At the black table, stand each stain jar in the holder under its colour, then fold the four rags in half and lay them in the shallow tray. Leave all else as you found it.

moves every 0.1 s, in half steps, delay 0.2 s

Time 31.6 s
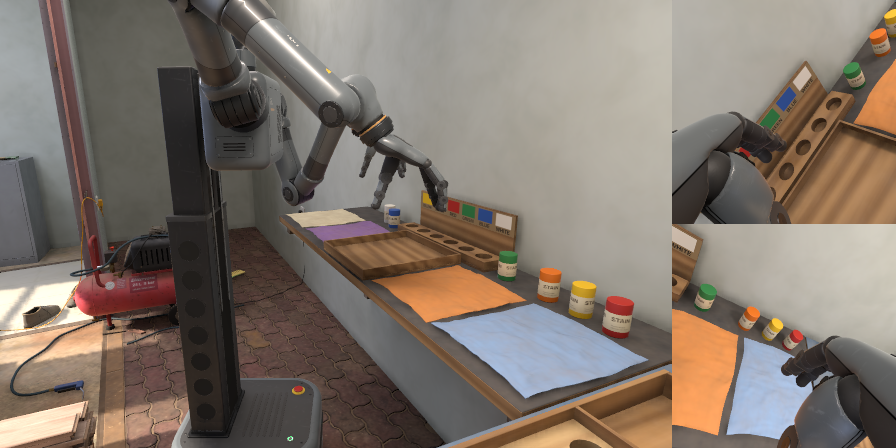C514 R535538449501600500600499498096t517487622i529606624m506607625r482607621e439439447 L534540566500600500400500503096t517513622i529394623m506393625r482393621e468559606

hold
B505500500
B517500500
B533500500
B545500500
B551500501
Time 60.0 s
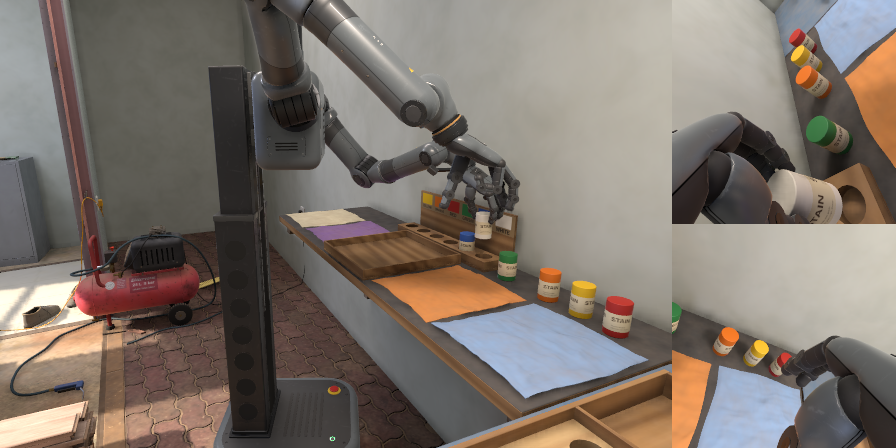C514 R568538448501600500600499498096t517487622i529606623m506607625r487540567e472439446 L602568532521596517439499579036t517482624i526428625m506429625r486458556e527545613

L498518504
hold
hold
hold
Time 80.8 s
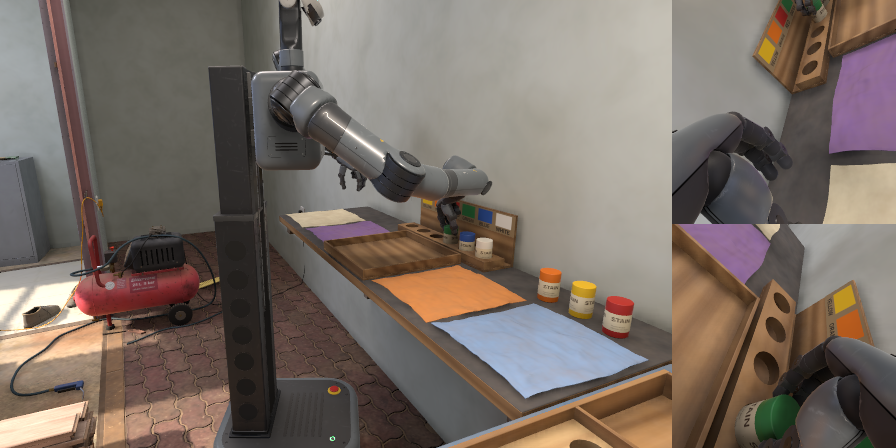C514 R590584568525597502489500599036t518518624i526571625m506570624r486543556e533529473 L516570682504600508412500547054t517488624i527418625m506418625r487460567e456448664

hold
Rt501510499i500494499m500496499
Rt499500500i500499500m500499500
Rt500499500i500501500m500501500
Rt500499500i500502500m500502500
Rt501499500i500503500m500503500
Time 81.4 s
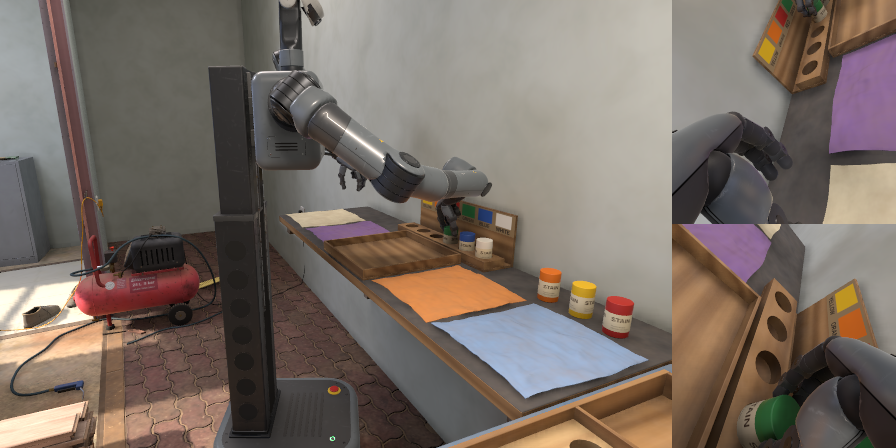C514 R590584568525597502489500599037t517517624i526572625m506571625r486543556e533530473 L516570682504600508412500547054t517488624i527418625m506418625r487460567e456448664

Rt501498500i500503500m500503500
Rt500492500i501509500m500509500r500499504
Rt499494500r500499505
Rt499498500r500499505
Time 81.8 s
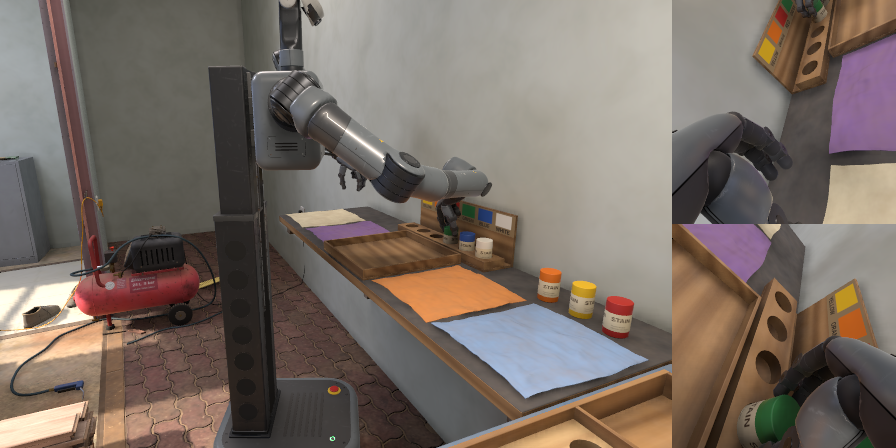C514 R590584568525597502489500599043t518515624i526575625m506574625r486543556e533530473 L516570682504600508412500547054t517488624i527418625m506418625r487460567e456448664

Rr500499506
Rr500499505
Rr500499504
hold
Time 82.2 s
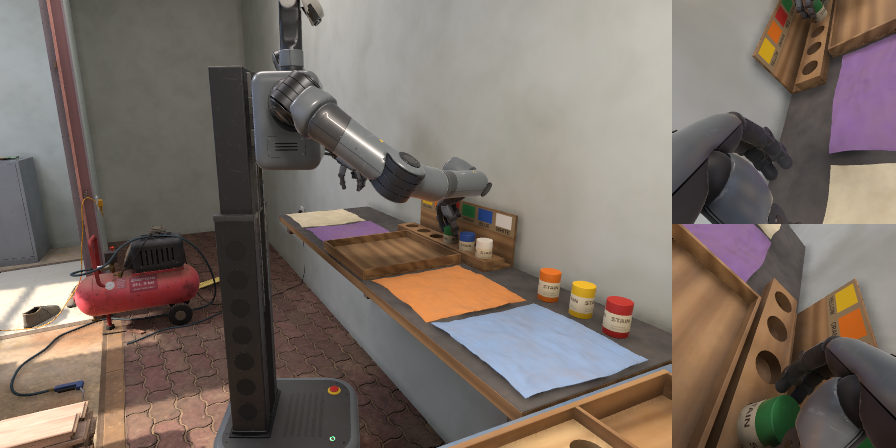C514 R590584568525597502489500599054t517511624i527582625m506582625r487541563e533530473 L516570682504600508412500547054t517488624i527418625m506418625r487460567e456448664

Rr500500501
Rr500500501
R498490499t500497500i500503500m500504500
R498472499
R497454489500504500500
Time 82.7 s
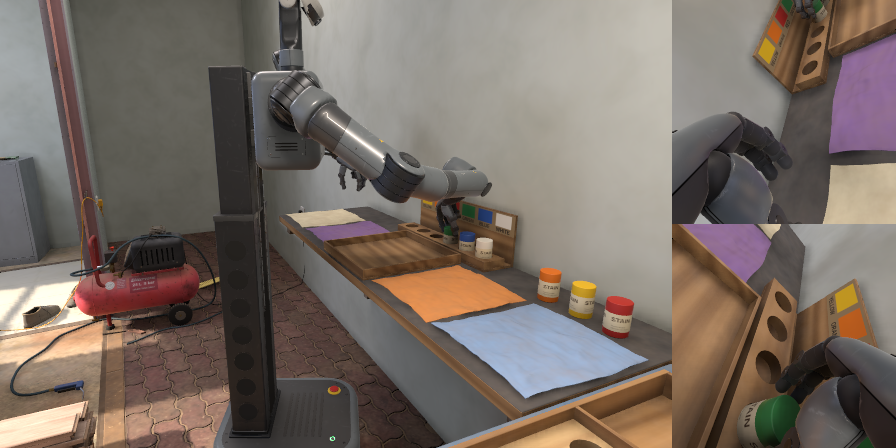C514 R590584568525597502489500599054t517511624i527582625m506582625r487540566e533530473 L516570682504600508412500547054t517488624i527418625m506418625r487460567e456448664

R495444472500514500500
R496450450499522502500
R504466427499526502500
R510484414500528500500
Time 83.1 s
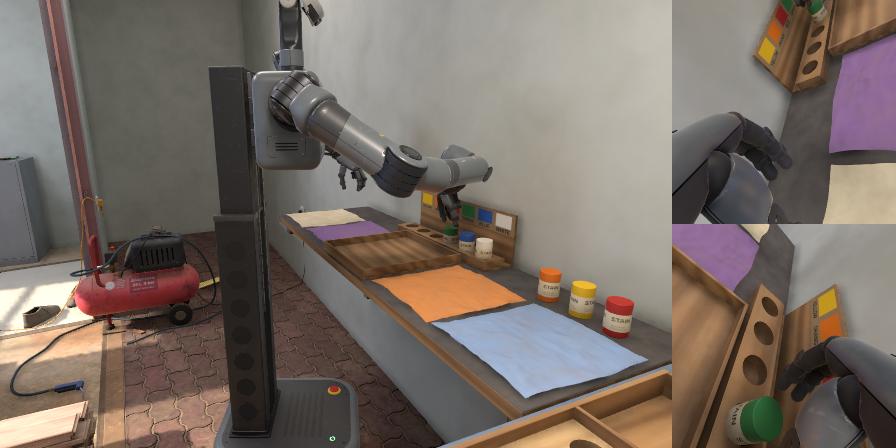C514 R590574563525597501496500600060t517509624i527585625m506586625r487540567e533526468 L516570682504600508412500547054t517488624i527418625m506418625r487460567e456448664

R518494414500530500500
R521498416500530500500
R522496414500532500500
R523498412498532499500
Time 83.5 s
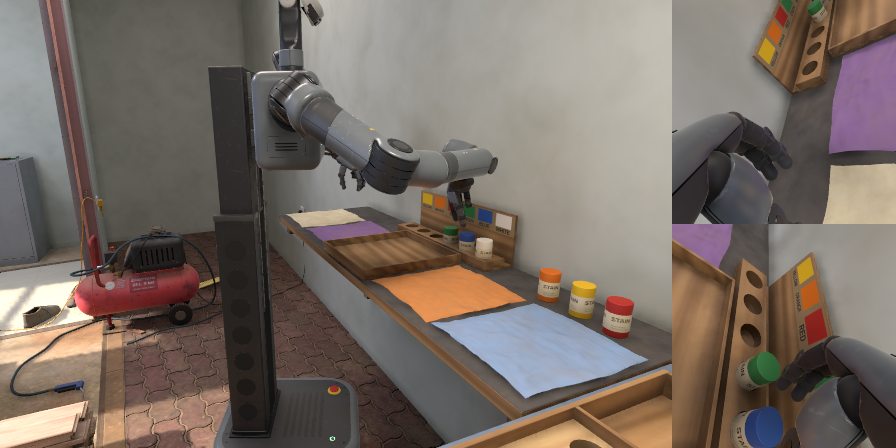C514 R592570545524597495518500598060t517509624i527585625m506586625r487540567e527522455 L516570682504600508412500547054t517488624i527418625m506418625r487460567e456448664

R525498413498532499500
R527498412500532500500
R529500413500532500500
R531500414500530500500
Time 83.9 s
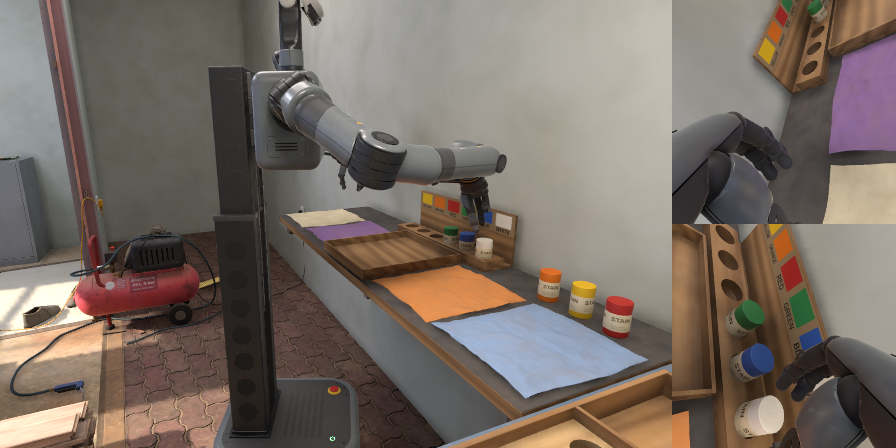C514 R597570525523597489542500591060t517509624i527585625m506586625r487540567e519518446 L516570682504600508412500547054t517488624i527418625m506418625r487460567e456448664

R532498413498530499500
R532500413497532501500
R533500415500532500500
R535500414500530500500
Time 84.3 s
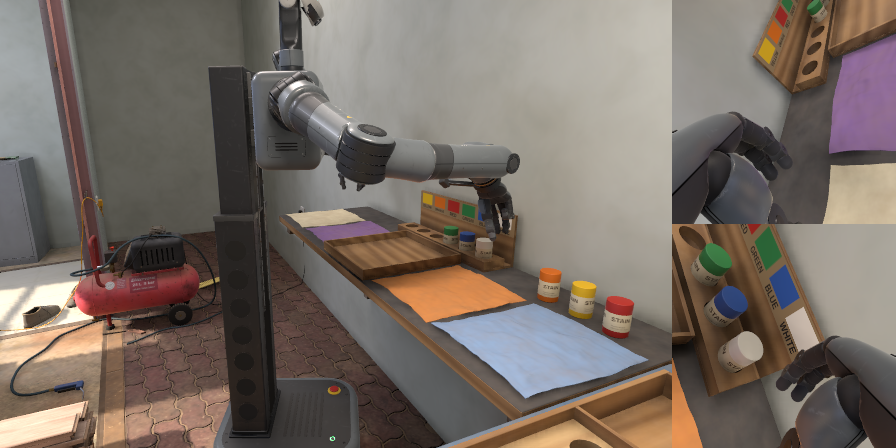C514 R604570506520597484562501579060t517509624i527585625m506586625r487540567e513515440 L516570682504600508412500547054t517488624i527418625m506418625r487460567e456448664

R537500415498530499500
R537502415498530499500
R537502415500528500500
R535502414498528499500
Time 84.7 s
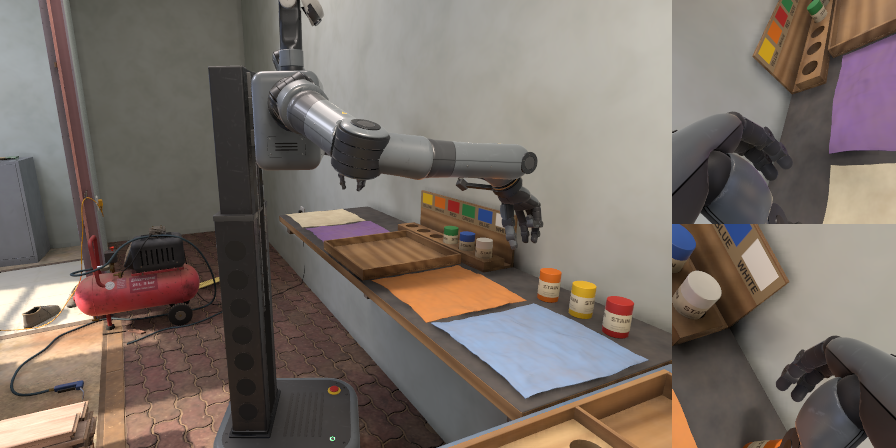C514 R612570487515597480578501562060t517509624i527585625m506586625r487540567e511512438 L516570682504600508412500547054t517488624i527418625m506418625r487460567e456448664

R537504415498528499500
R537504415498530499500
R538504418498530499500
R539504416499530497500
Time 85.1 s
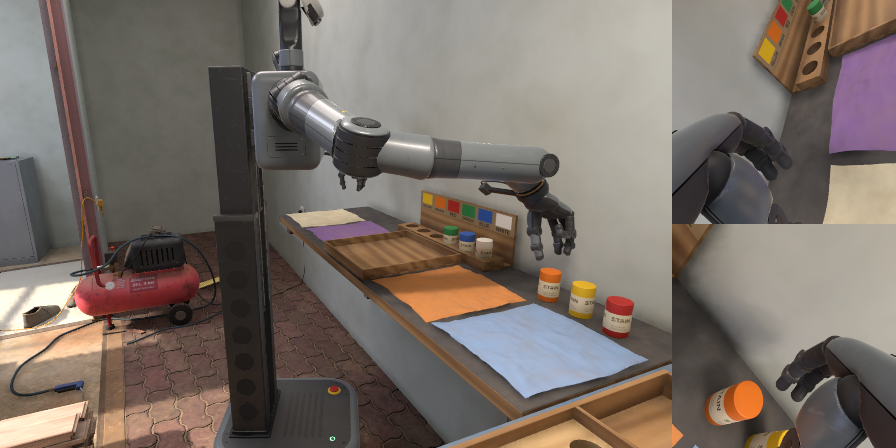C514 R620571468510597477590501544060t517509624i527585625m506586625r487540567e512512438 L516570682504600508412500547054t517488624i527418625m506418625r487460567e456448664

R539506416499530497500
R541510417498526499500
R543520421498520499500
R539524437498514499500
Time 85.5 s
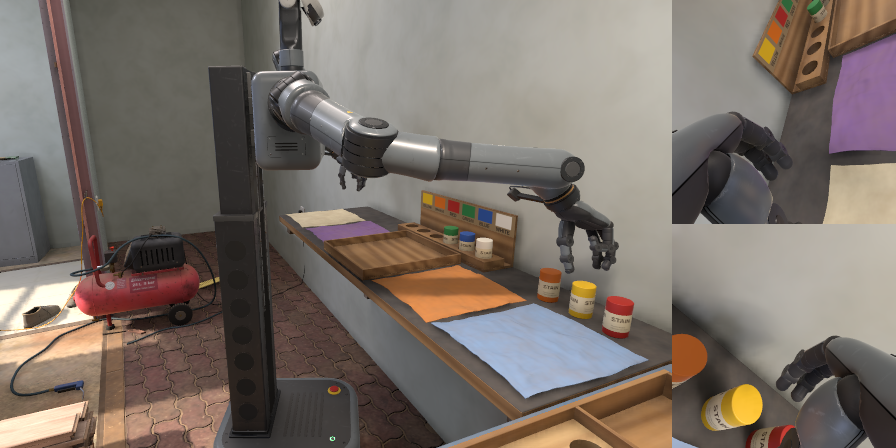C514 R628572449505597475598500522060t517509624i527585625m506586625r487540567e516512440 L516570682504600508412500547054t517488624i527418625m506418625r487460567e456448664

R527520460498508499500
R516512479498504499500
hold
hold
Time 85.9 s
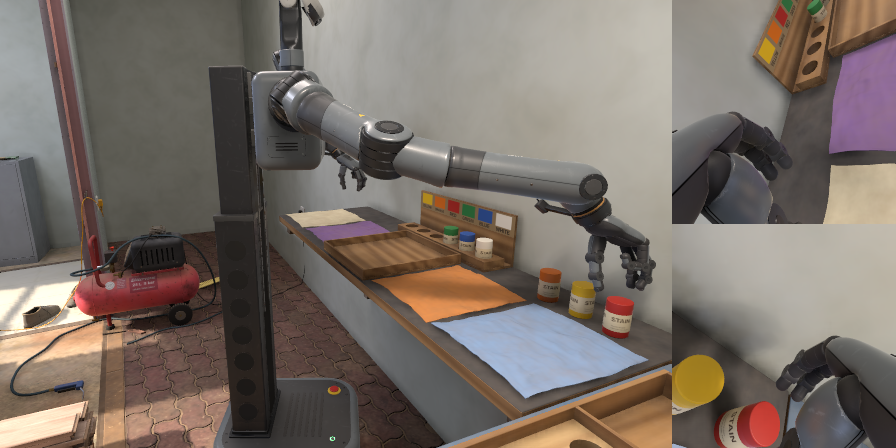C514 R635577437502597475599501512060t517509624i527585625m506586625r487540567e523513447 L516570682504600508412500547054t517488624i527418625m506418625r487460567e456448664

hold
hold
R501506498
R501510498
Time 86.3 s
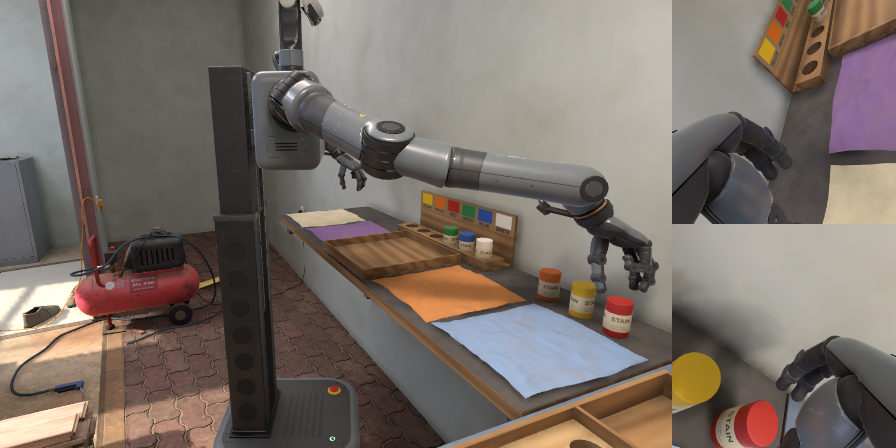C514 R635577437503597474599501512060t517509624i527585625m506586625r487540567e524514448 L516570682504600508412500547054t517488624i527418625m506418625r487460567e456448664

R503516499501500498500
R503520499
R503522499
R503522499
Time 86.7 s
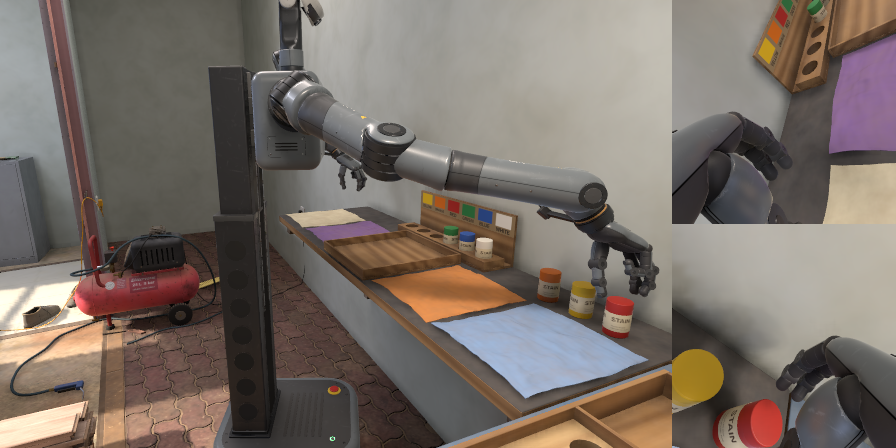C514 R635580436503597474599500512060t517509624i527585625m506586625r487540567e525514448 L516570682504600508412500547054t517488624i527418625m506418625r487460567e456448664

R502524501
R500522500
R498516499
R500510500
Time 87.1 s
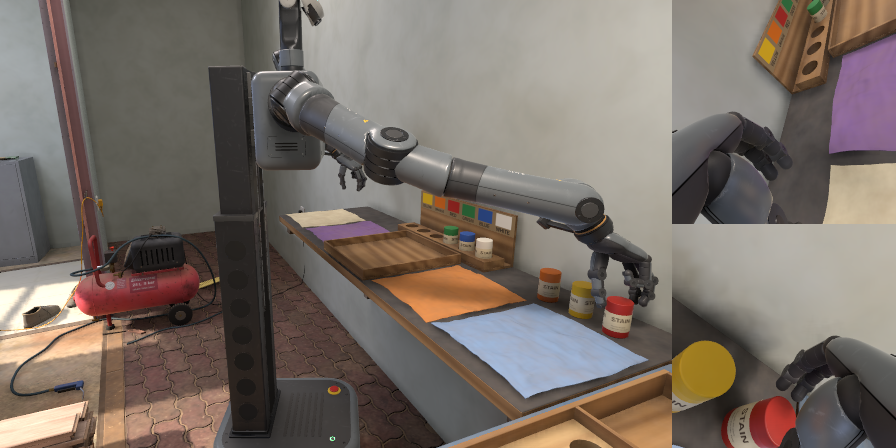C514 R636585436503597474599500512060t517509624i527585625m506586625r487540567e526516451 L516570682504600508412500547054t517488624i527418625m506418625r487460567e456448664

hold
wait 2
Rt500502500i500498500m500497500
Rt500504500i500496500m500495500
Rm500495500
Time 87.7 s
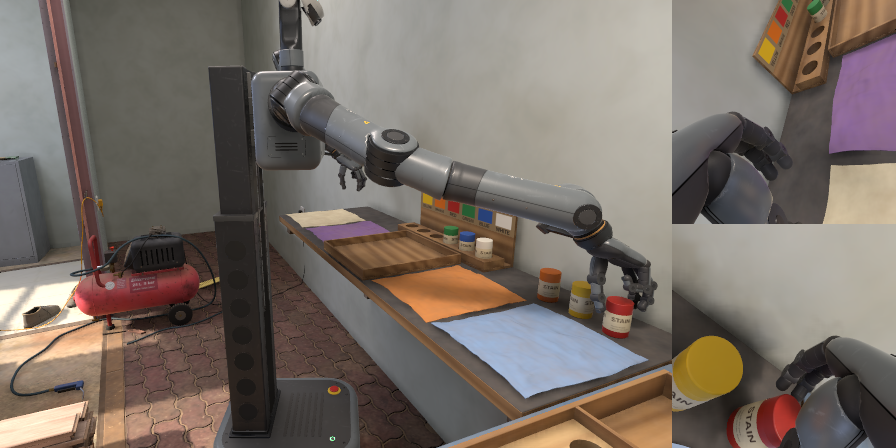C514 R636587436503597474599500512060t517509624i527585625m506586625r487540567e526517452 L516570682504600508412500547054t517488624i527418625m506418625r487460567e456448664

Ri500496500m500495500
Rt500503500i500495500m500495500
Rm500495500
Rt500504500i500495500m500494500
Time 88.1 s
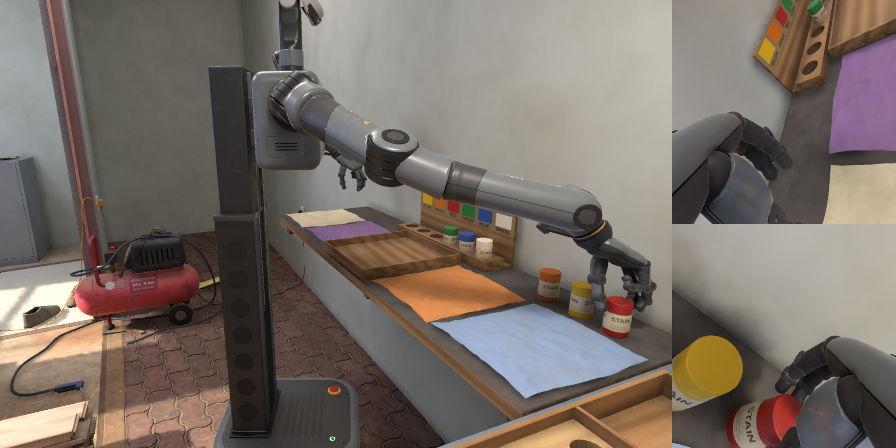C514 R636587436503597474599500512052t517512624i527581625m506580625r487540567e526517452 L516570682504600508412500547054t517488624i527418625m506418625r487460567e456448664

Ri499494500m500494500
Rt500504500i499494500m500494500
Rt500505500i499494500m500494500
Rt500500499m500500499
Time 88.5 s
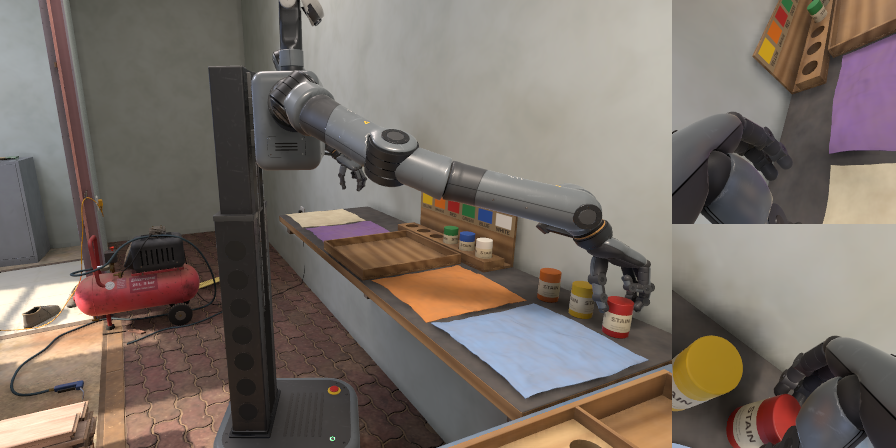C514 R636587436503597474599500512042t517516624i526575625m506574625r487540567e526517452 L516570682504600508412500547054t517488624i527418625m506418625r487460567e456448664

Rt500507499i500496499m500497499r500500499
Rt501515497i500493498m500494497r500500497
Rt501518497i499493498m500492498
Rt501514498i500494499m500494498r500500497
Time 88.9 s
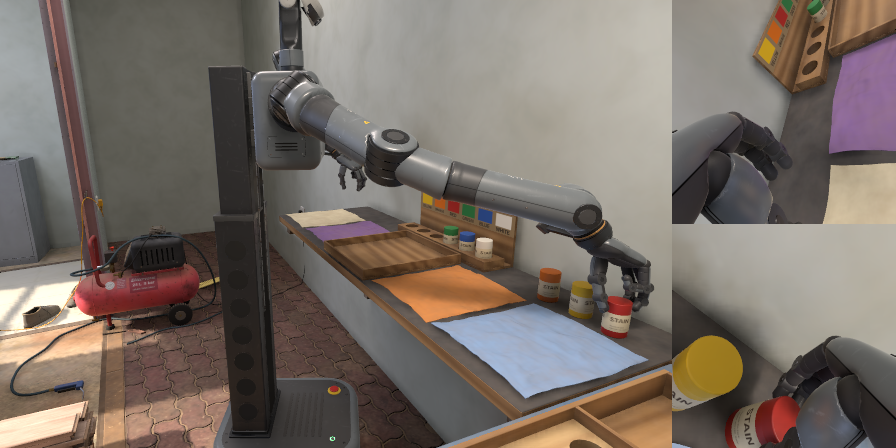C514 R636587436503597474599500512039t517516624i526571625m506571625r487540566e526517452 L516570682504600508412500547054t517488624i527418625m506418625r487460567e456448664

Rt501514498i499493499m500493499r500500497
Rm500493498r500500497
Rr500500497
hold
Rr500500497
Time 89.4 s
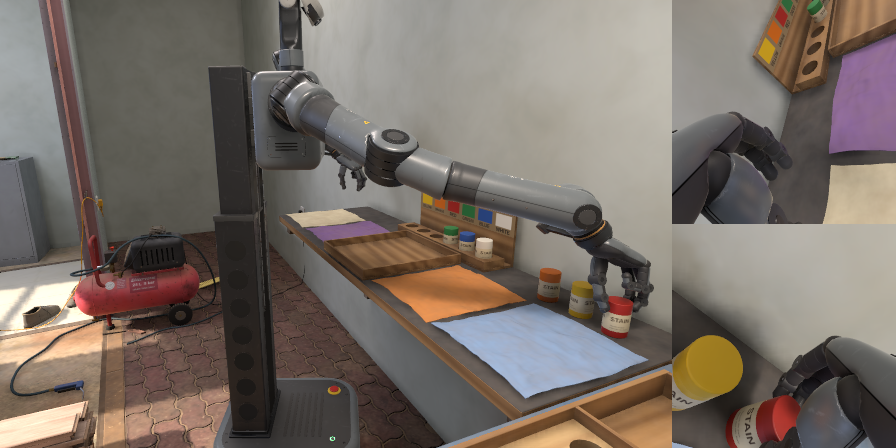C514 R636587436503597474599500512037t517517623i526571625m506571625r487541562e526517452 L516570682504600508412500547054t517488624i527418625m506418625r487460567e456448664

hold
R500496500
R498482499r500501498
R496460498
R494436499
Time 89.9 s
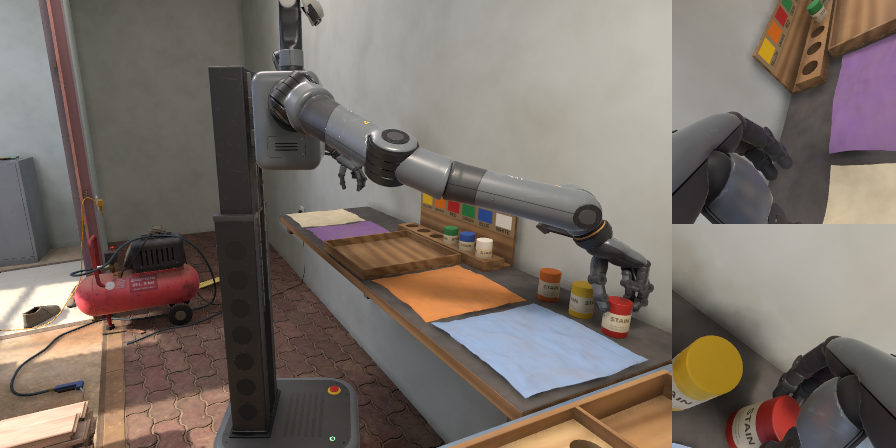C514 R636587436503597474599500512037t517517624i526571625m506570625r487540558e526517452 L516570682504600508412500547054t517488624i527418625m506418625r487460567e456448664

R487420500500496500500t502515498i499492498r500502499
R473420508500490500500t502517497i499491498m500492498
R460430519502486501500t502519497i499490498
R461452538502478501500t502520496m500491497
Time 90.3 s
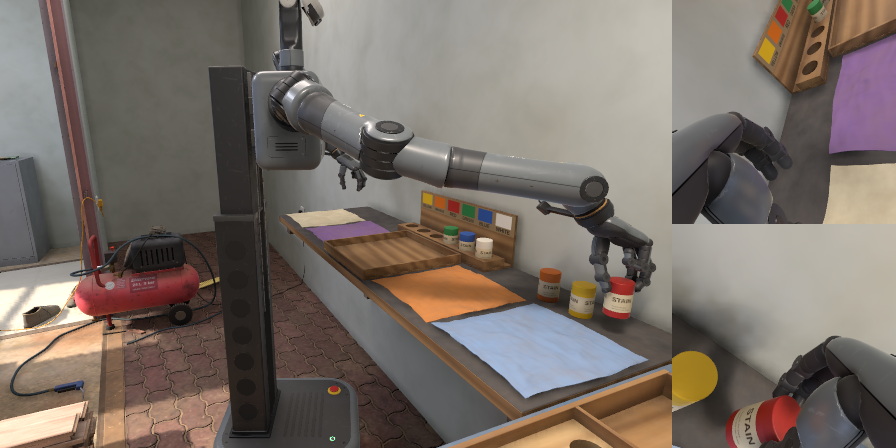C514 R634574436504597474599499513037t517517624i526571625m506570625r487542557e523513446 L516570682504600508412500547054t517488624i527418625m506418625r487460567e456448664

R465476556501470503500
R469490570501468503500
R469494577502468501500
R467496580500468500500
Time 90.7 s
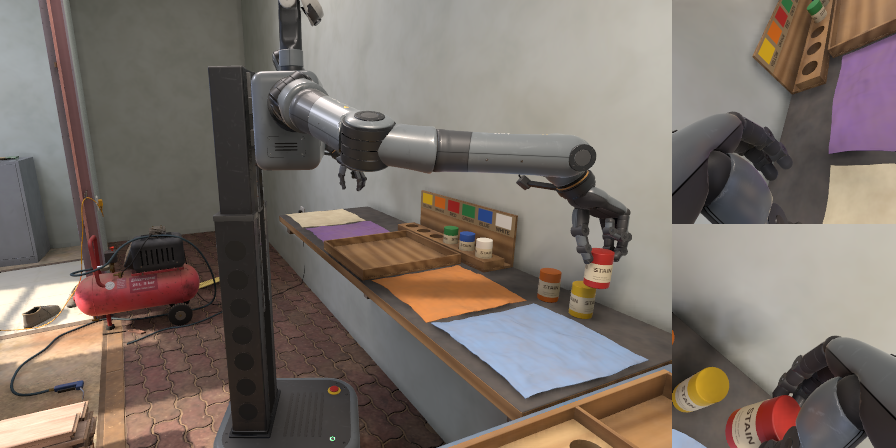C514 R626563444508597475596500529036t517518624i526571625m506570625r486543556e514509438 L516570682504600508412500547054t517488624i527418625m506418625r487460567e456448664

R465496581500470500500
R467496582502472501500
R467498582502474501500
R467498582502474501500
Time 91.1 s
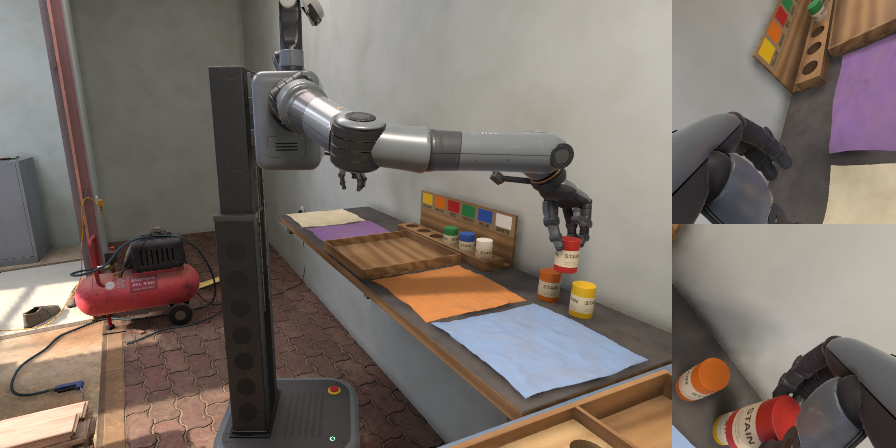C514 R620562461514596477586500551036t517518624i526571625m506570625r486543556e509509436 L516570682504600508412500547054t517488624i527418625m506418625r487460567e456448664

R467498580502474501500
R467498580502474501500
R467498582500474500500
R467498582500474500500
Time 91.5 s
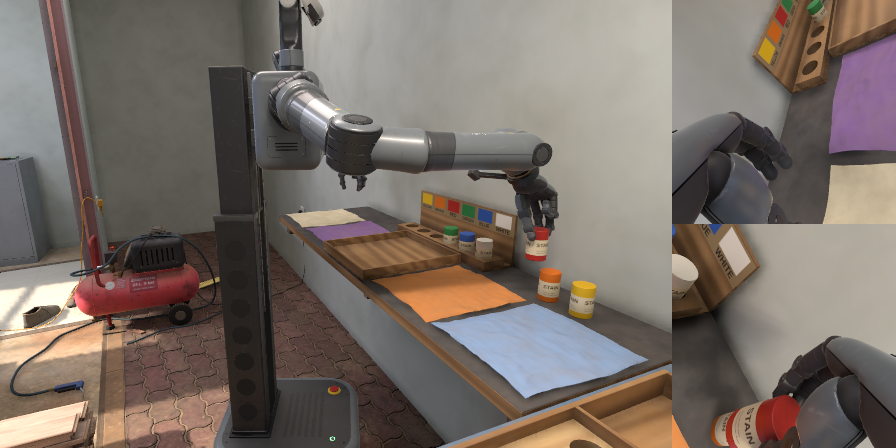C514 R613561479518597481574500567036t517518624i526571625m506570625r486543556e508510436 L516570682504600508412500547054t517488624i527418625m506418625r487460567e456448664

R468498583500474500500
R467498580502474501500
R467498580502474501500
R469498581500476500500
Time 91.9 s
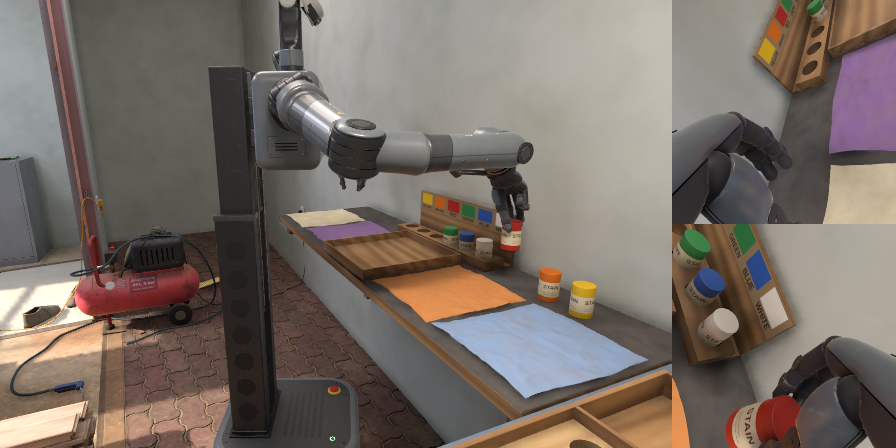C514 R606561497521596484560500580036t517518624i526571625m506570625r486543556e510513437 L516570682504600508412500547054t517488624i527418625m506418625r487460567e456448664

R471500582500476500500
R473500583500476500500
R475500584500478500500
R477498583502478501500
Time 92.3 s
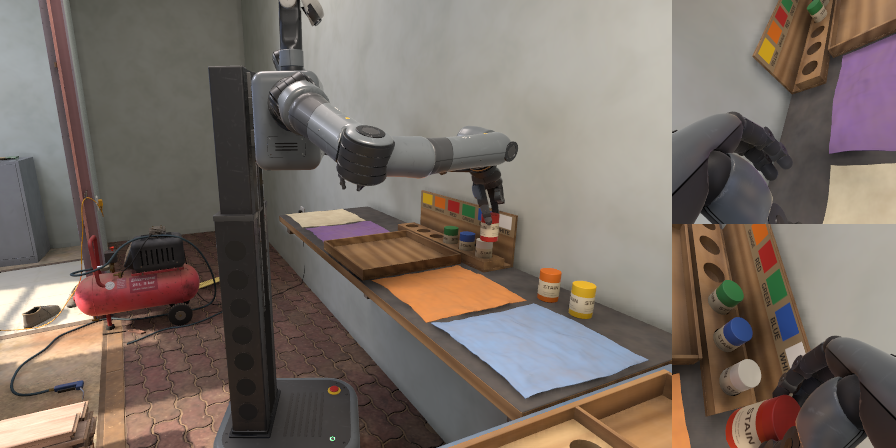C514 R599561516524596489543500590036t517518624i526571625m506570625r486543556e514516441 L516570682504600508412500547054t517488624i527418625m506418625r487460567e456448664

R479498584502478501500
R481500585500478500500
R481500585500476500500
R483500584500476500500e540506547
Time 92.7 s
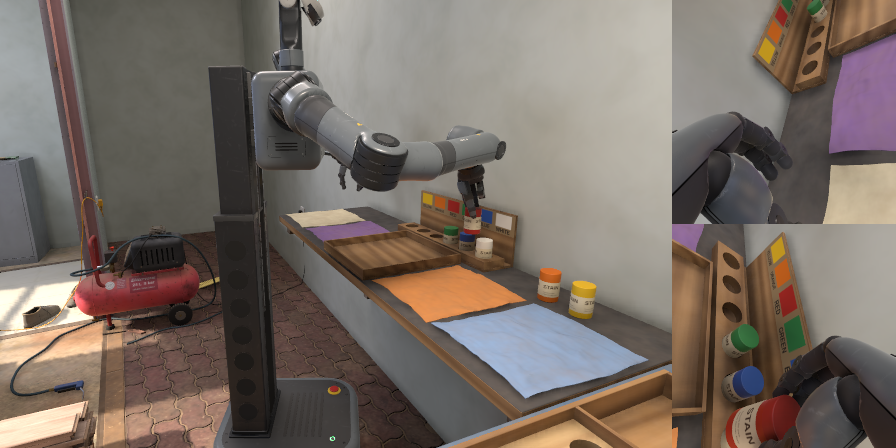C514 R594561534525597493527500596036t517518624i526571625m506570625r486543556e521519448 L516570682504600508412500547054t517488624i527418625m506418625r487460567e456448664

R483500584500478500500
R481500585500478500500
R482500583500478500500
R482500583500482500500
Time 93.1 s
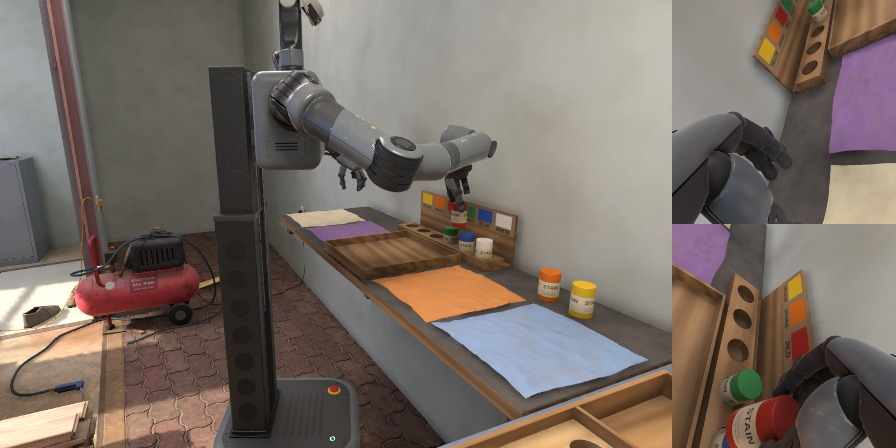C514 R590562553526597497510500599036t517518624i526571625m506570625r486543556e530521459 L516570682504600508412500547054t517488624i527418625m506418625r487460567e456448664

R482504583500484500500
R482512583503486499500
R483522577503488499500
R487546557
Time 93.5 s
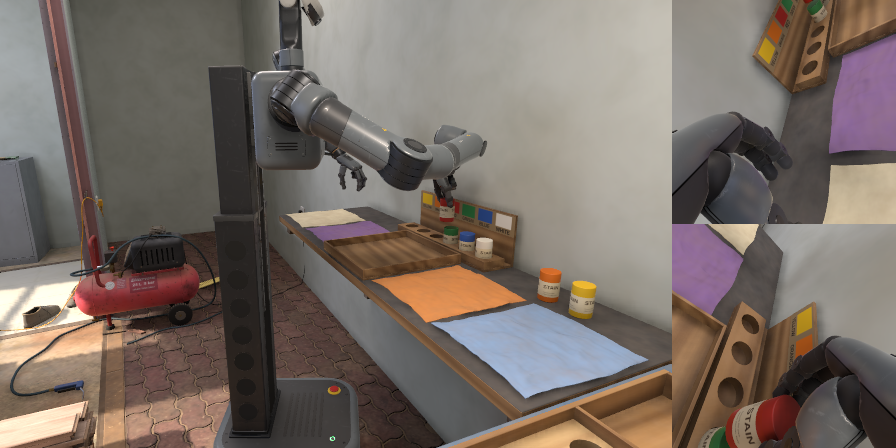C514 R586562572526597500495501600036t517518624i526571625m506570625r486543556e537523472 L516570682504600508412500547054t517488624i527418625m506418625r487460567e456448664

R493566533
R498558512500500500500
R499538502
R498516499
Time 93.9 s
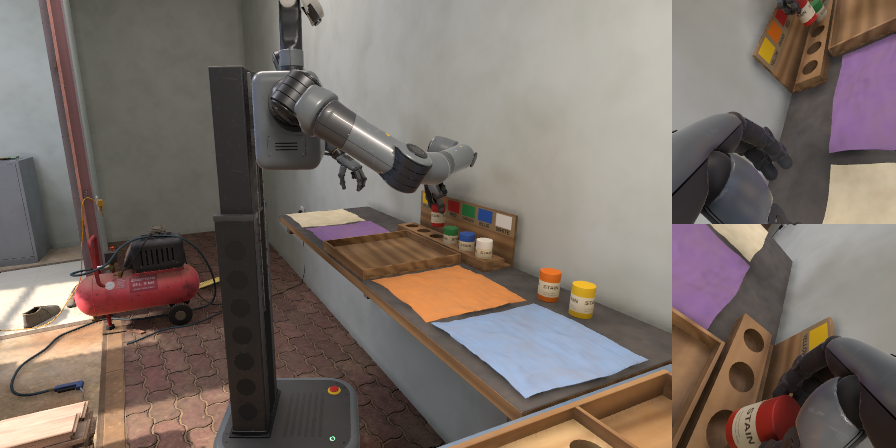C514 R584572586526597502490500600036t517518624i526571625m506570625r486543556e539527483 L516570682504600508412500547054t517488624i527418625m506418625r487460567e456448664

hold
R498500499
hold
hold
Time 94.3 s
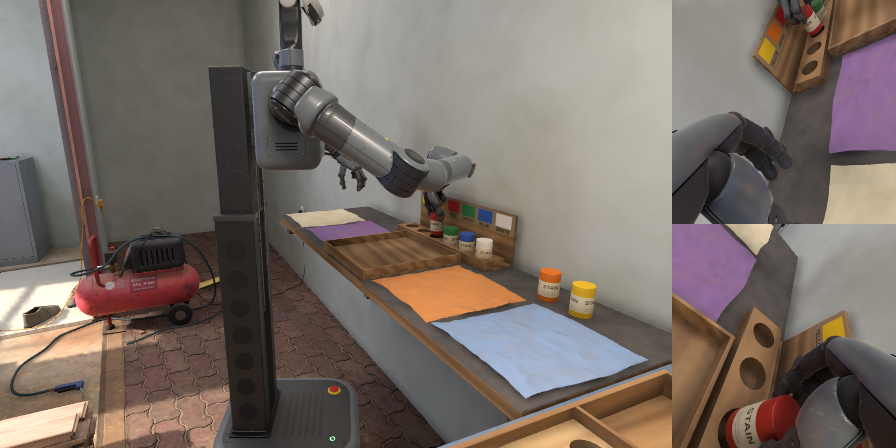C514 R584577586526597502490500599036t517518624i526571625m506570625r486543556e537529483 L516570682504600508412500547054t517488624i527418625m506418625r487460567e456448664

R501500498
R499502497
R499504497502500501500
R498504499
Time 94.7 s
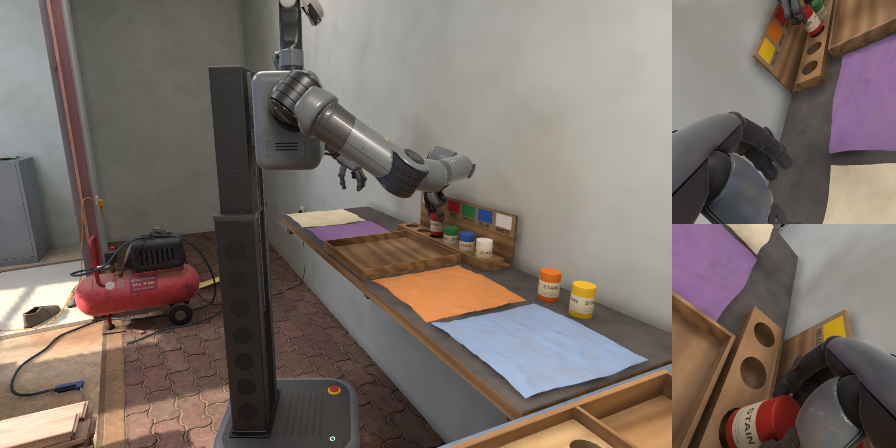C514 R584577586526597502490500600036t517518624i526571625m506570625r486543556e537529483 L516570682504600508412500547054t517488624i527418625m506418625r487460567e456448664

R498502499
hold
R500500500
hold
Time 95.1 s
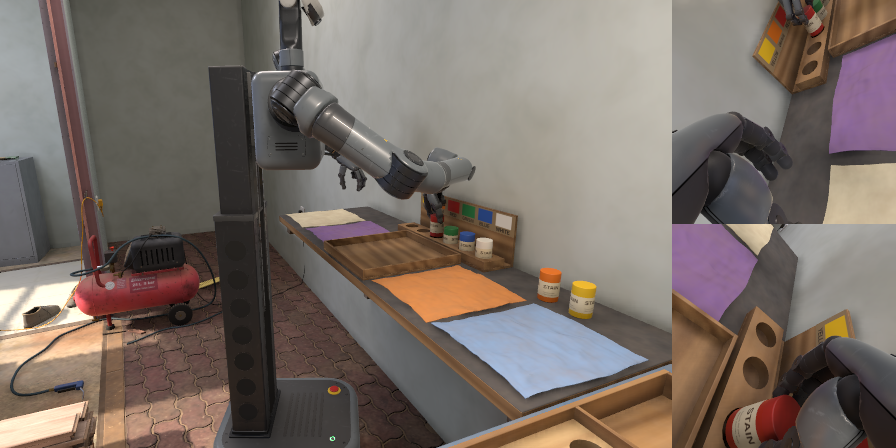C514 R583578585525597503490499599036t517518624i526571625m506570625r486543556e537530483 L516570682504600508412500547054t517488624i527418625m506418625r487460567e456448664

hold
R500500500
R500504500
R500508500
R498510499
R499510497
R501510498
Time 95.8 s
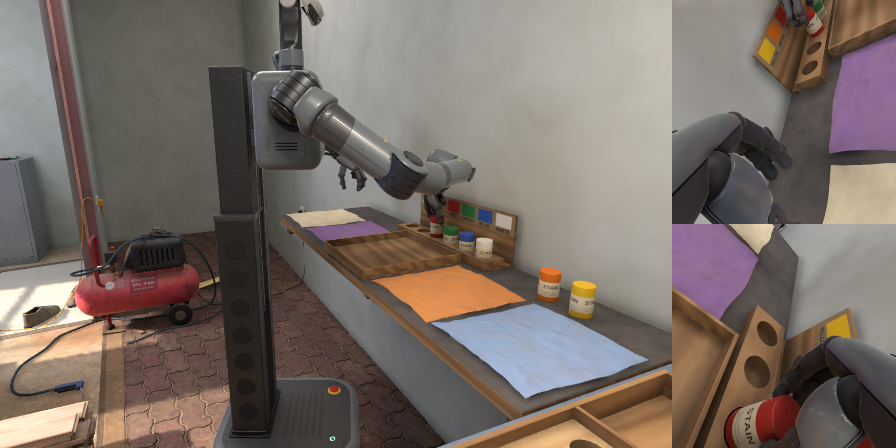C514 R584579585525597503490499599036t517518624i526571625m506570625r486543556e537530483 L516570682504600508412500547054t517488624i527418625m506418625r487460567e456448664

R500510500
R500510500
R500510500
R498510499
